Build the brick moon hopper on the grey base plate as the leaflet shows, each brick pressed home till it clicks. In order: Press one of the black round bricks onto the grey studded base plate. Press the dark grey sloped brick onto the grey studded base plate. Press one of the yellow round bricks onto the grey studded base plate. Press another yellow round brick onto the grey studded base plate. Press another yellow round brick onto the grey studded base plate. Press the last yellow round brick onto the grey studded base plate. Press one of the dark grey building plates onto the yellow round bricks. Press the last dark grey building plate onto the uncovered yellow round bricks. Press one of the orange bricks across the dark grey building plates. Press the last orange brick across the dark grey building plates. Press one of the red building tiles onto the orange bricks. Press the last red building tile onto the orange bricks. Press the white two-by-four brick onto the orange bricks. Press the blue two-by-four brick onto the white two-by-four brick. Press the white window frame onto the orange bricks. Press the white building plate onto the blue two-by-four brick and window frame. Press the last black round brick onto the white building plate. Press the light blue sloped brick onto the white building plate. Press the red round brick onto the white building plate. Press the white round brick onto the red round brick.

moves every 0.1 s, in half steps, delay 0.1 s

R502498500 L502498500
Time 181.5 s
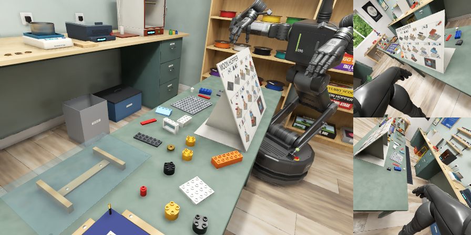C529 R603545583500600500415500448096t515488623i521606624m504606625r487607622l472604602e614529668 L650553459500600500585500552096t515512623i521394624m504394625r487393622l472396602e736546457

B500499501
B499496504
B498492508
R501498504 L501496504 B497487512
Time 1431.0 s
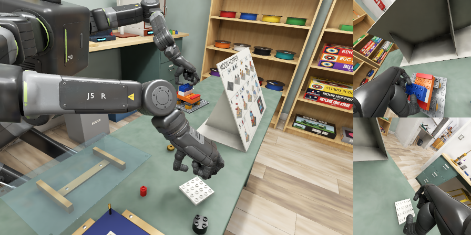C529 R519591341500600500600500490024t516520607i516574607m506544574r490540566l478539560e423531308 L517583470503600498400503491015t516474605i517432607m507456565r490458557l478459552e466512539

hold
hold
hold
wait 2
L496518499t500498500i500503500
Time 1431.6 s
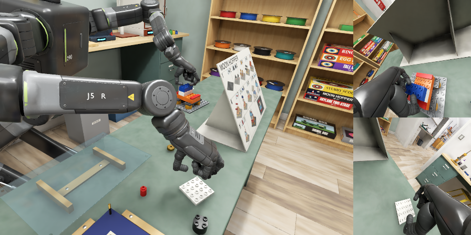C529 R519591341500600500600500490024t516520607i516574607m506544574r490540566l478539560e423531308 L517584470503600497400503491016t516475605i517432606m507456565r490458557l478459552e466512539

L496506499t500499500i500501500
L496502497t500501500i500499500
L496502497t500502500i500498500
Lt500503500i500497500
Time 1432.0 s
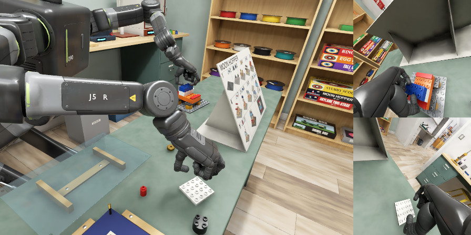C529 R520591341500600500600500490024t516520607i516574607m506544574r490540566l478539560e423531308 L517584470502600498400502491016t516475605i517432606m507456565r490458557l478459552e466512539

L494498499t500503500
L496494499
L498486498i499499501
L498474498m500500501r500501501l500500501e493484505
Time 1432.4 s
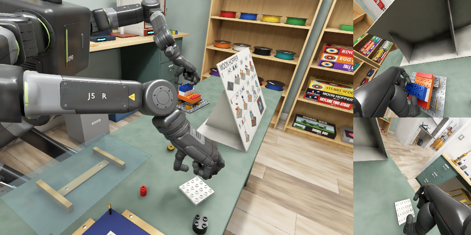C529 R520591341500600500600500490024t516520607i516574607m506544574r490540566l478539560e422531308 L517583470502600498400502491021t516478605i517429606m507456565r490458557l478459552e466512539

L498466498t500500501i500499501m500501505r500500503l500500503
L496470497t500501501i500499501m500500506r500500504l500500503
L496480497m500500506r500501503l501502505
Lm500500504r500500502
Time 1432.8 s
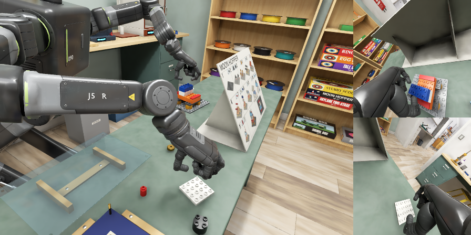C529 R520591341500600500600500490024t516520607i516574607m506544574r490540566l478539560e422531308 L517577470502600498400502491022t516479606i517428607m507456570r490458561l478459555e464508540

L498498498m500501503r500500502
Lr500500502l500500502
Lr500500502
Lr500500502
Lt500500501i499498502
Lt501505509i498492511
